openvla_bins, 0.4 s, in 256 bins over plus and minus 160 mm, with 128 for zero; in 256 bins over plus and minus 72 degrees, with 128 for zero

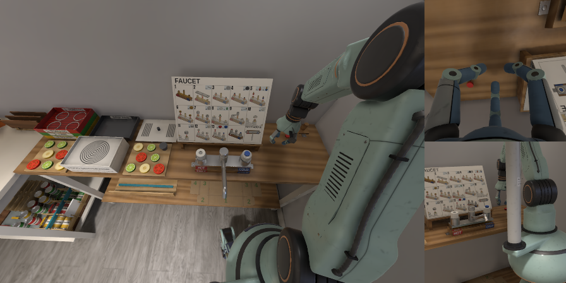R 322 -9 714, -1 58 82, -78 -52 35, 37, tips 0 -27 146, 23 13 147, -23 13 147. Base. Camera 689, 0 -57 -82

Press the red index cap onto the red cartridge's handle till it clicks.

177 108 173 128 131 131 67 128 128 128 128 128 128 128 128 128 128 128 128
